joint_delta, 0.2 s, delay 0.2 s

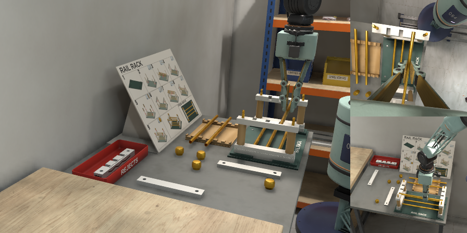R joints 16 16 134 0 31 -36, 510 -134 938, 0 0 -100, -36 93 0, 10. Torso joints 14. Base. Camera 1700 452 1316, -69 -65 -32, -69 72 3

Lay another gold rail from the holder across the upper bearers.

R500500500500500500514 B500500500
